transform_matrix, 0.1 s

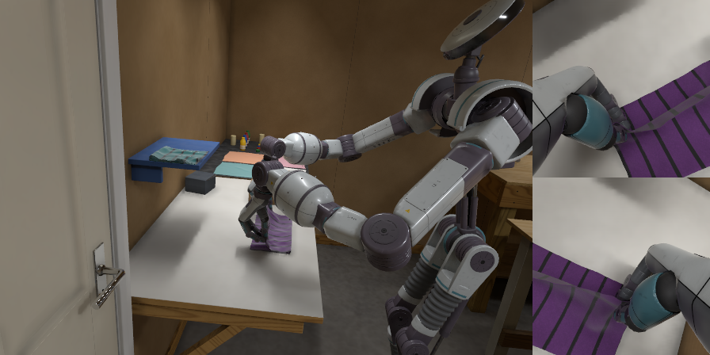R 658 -165 894, -46 12 -88, 89 0 -46, 0, tips 20 50 153, 30 61 154, 5 62 155. L 655 85 892, -45 -12 -88, -89 0 45, 0, tips 18 -53 153, 28 -65 155, 4 -63 156. Base. Camera 600 1290 1509, 5 -95 -32, -99 -7 7
right matrix: 0.059 0.888 -0.457 0.658 0.992 -0.001 0.125 -0.165 0.110 -0.461 -0.881 0.894; gripper: 0.000; thumb: 0.020 0.050 0.153; index: 0.030 0.061 0.154; middle: 0.005 0.062 0.155
left matrix: 0.053 -0.891 -0.452 0.655 -0.993 0.001 -0.119 0.085 0.106 0.455 -0.884 0.892; gripper: 0.000; thumb: 0.018 -0.053 0.153; index: 0.028 -0.065 0.155; middle: 0.004 -0.063 0.156
base: 0.000 0.000 0.000

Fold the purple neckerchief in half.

right matrix: 0.067 0.849 -0.525 0.663 0.992 -0.001 0.125 -0.166 0.105 -0.529 -0.842 0.889; thumb: 0.025 0.079 0.140; index: 0.028 0.041 0.145; middle: 0.007 0.051 0.149
left matrix: 0.062 -0.848 -0.527 0.659 -0.993 0.001 -0.119 0.086 0.101 0.531 -0.842 0.886; thumb: 0.025 -0.082 0.140; index: 0.028 -0.046 0.146; middle: 0.007 -0.051 0.149
